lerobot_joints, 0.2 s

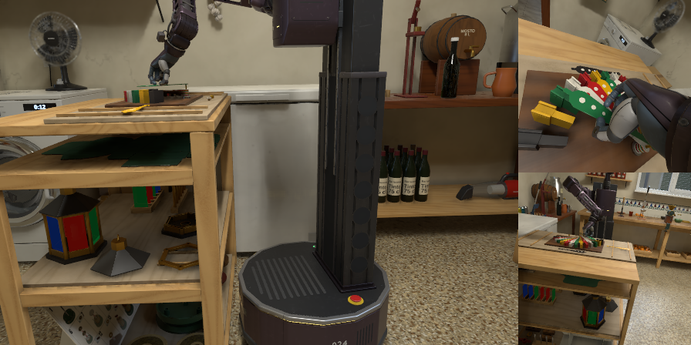R joints 109 27 -135 121 56 -78 159, 477 -129 897, 16 13 -98, 62 -79 0, 12, tips 14 21 91, 15 55 91, 6 37 57, -8 35 51, -18 34 47. Torso joints 648. Base. Camera 395 1126 944, -18 -95 -27, -98 19 -2
{"j1.pos": 109.5, "j2.pos": 26.6, "j3.pos": -134.7, "j4.pos": 121.3, "j5.pos": 56.3, "j6.pos": -77.7, "j7.pos": 158.7, "grip.pos": 15, "thumb_x.pos": 14.1, "thumb_y.pos": 21.1, "thumb_z.pos": 91.0, "index_x.pos": 15.1, "index_y.pos": 54.6, "index_z.pos": 91.4, "middle_x.pos": 5.6, "middle_y.pos": 36.8, "middle_z.pos": 57.5, "ring_x.pos": -8.3, "ring_y.pos": 34.7, "ring_z.pos": 51.2, "little_x.pos": -18.1, "little_y.pos": 33.9, "little_z.pos": 46.7, "t1.pos": 648.0, "forward.pos": 0.0, "left.pos": 0.0, "turn_left.pos": 0.0}

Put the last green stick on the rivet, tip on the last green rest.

{"j1.pos": 108.4, "j2.pos": 26.3, "j3.pos": -134.9, "j4.pos": 120.8, "j5.pos": 55.4, "j6.pos": -77.6, "j7.pos": 159.2, "grip.pos": 12, "thumb_x.pos": 14.0, "thumb_y.pos": 22.3, "thumb_z.pos": 90.1, "index_x.pos": 15.5, "index_y.pos": 51.7, "index_z.pos": 90.4, "middle_x.pos": 5.6, "middle_y.pos": 36.8, "middle_z.pos": 57.4, "ring_x.pos": -8.3, "ring_y.pos": 34.8, "ring_z.pos": 51.0, "little_x.pos": -17.9, "little_y.pos": 33.9, "little_z.pos": 46.7, "t1.pos": 648.0, "forward.pos": 0.0, "left.pos": -0.2, "turn_left.pos": 0.0}
